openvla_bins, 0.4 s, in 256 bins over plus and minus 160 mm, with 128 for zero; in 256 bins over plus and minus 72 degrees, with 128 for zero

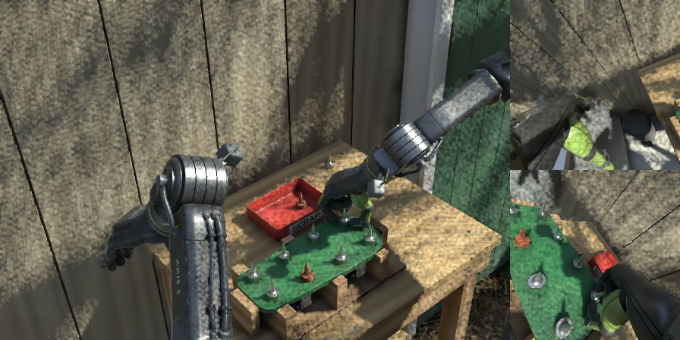R 171 103 1288, 7 81 58, -89 -21 40, 10, tips 17 28 107, 18 62 108, 6 43 74, -10 40 66, -22 39 60. L -140 138 950, 6 81 59, 85 27 -46, 96, tips 15 12 123, 21 -106 124, 4 -106 125, -13 -107 122, -28 -104 102. Base. Camera 918, -6 -81 -59

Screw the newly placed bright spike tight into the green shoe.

128 128 128 129 135 134 0 130 147 117 132 112 115 128 128 125 128 128 126 129 128 126 128 128 128 128 128 128 255 128 128 128 128 128 128 128 128 128 128 128 128 128 128 128 128 128 128
